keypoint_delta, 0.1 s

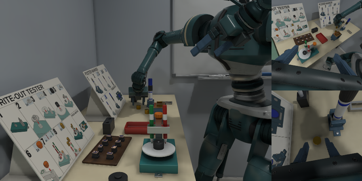R 5 360 1353, -1 82 57, 100 0 2, 50. L 211 32 684, -54 61 59, 77 6 64, 110. Base. Camera 402, -1 20 98, 100 3 0

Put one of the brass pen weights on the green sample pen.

R500514511500501499500501500 L500500500 B500500500
